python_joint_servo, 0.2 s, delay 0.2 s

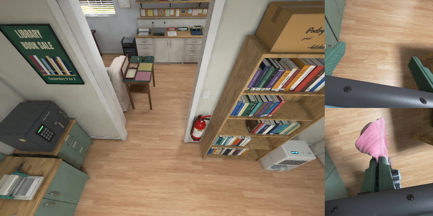R joints 150 4 -89 64 -75 107 -119, 563 -14 231, 7 -11 -99, 0 -99 11, 3. L joints 91 14 -17 107 22 -106 17, 658 204 189, 76 -10 -64, -14 -99 -1, 108. Torso joints 281. Base. Camera 1373 -622 1430, 64 5 -77, 6 -100 -2
right.servo_j([2.614, 0.062, -1.552, 1.109, -1.314, 1.859, -2.081])
right.gripper.move(0.003)
left.servo_j([1.592, 0.249, -0.292, 1.867, 0.387, -1.855, 0.301])
left.gripper.move(0.108)
torso.move(0.281)
base.move(0.000, 0.000, 0.000)

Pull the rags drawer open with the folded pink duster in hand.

right.servo_j([2.613, 0.060, -1.553, 1.104, -1.315, 1.859, -2.083])
right.gripper.move(0.000)
left.servo_j([1.592, 0.248, -0.293, 1.863, 0.387, -1.853, 0.301])
base.move(0.046, 0.000, 0.001)
